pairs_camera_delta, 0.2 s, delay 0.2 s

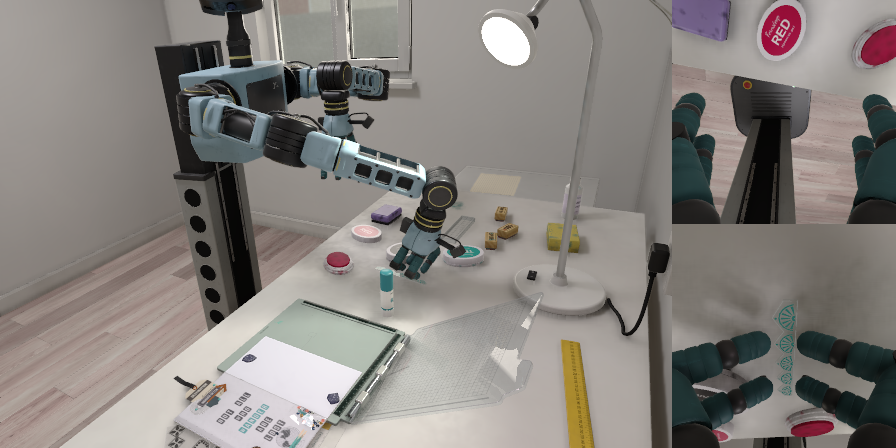R 166 110 1003, -15 82 56, -63 36 -69, 15, tips 19 -16 109, 19 16 109, -19 16 109, -19 -16 109. L 11 -147 1154, 6 91 41, -35 41 -84, 112, tips 19 66 131, 19 -66 131, -19 -66 131, -19 66 131. Camera 535, -6 -91 -41

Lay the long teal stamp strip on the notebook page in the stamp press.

R: position x=+1 y=+11 z=+5 rotation rx=-0.1 ry=+0.1 rz=+0.0 grip=+1 thumb thumb_x=+0 thumb_y=+0 thumb_z=+0 index index_x=+0 index_y=+1 index_z=+0 middle middle_x=+0 middle_y=+1 middle_z=+0 ring ring_x=+0 ring_y=-1 ring_z=+0 | L: position x=+0 y=+0 z=+0
